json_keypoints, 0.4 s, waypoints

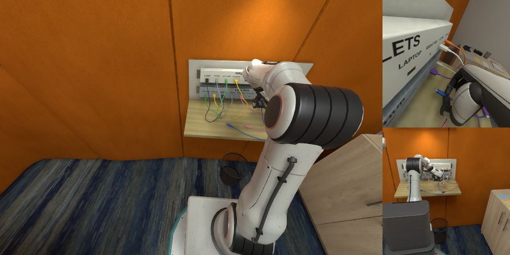R 654 -217 919, 20 -1 -98, -5 -100 0, 0, tips 24 56 155, 26 79 156, 9 64 89, -14 62 79, -32 59 72. Base. Camera 20 161 1418, 67 4 -74, 7 -100 0
{"arm": {"points": [630.3, -215.7, 1036.6, 654.3, -207.3, 918.9, 653.3, -227.2, 919.0], "thumb": [24.2, 56.2, 154.6], "index": [26.3, 78.5, 156.3], "middle": [8.9, 64.3, 88.8], "ring": [-14.1, 61.6, 79.1], "little": [-31.6, 59.4, 71.8]}, "base": [0.0, 0.0, 0.000]}

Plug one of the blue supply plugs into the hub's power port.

{"arm": {"points": [630.0, -215.6, 1036.9, 654.1, -207.2, 919.2, 653.1, -227.2, 919.3], "thumb": [25.1, 60.5, 152.4], "index": [27.1, 74.4, 154.1], "middle": [8.9, 63.4, 89.8], "ring": [-14.4, 61.6, 79.3], "little": [-30.5, 59.4, 72.5]}, "base": [0.1, 0.0, 0.000]}
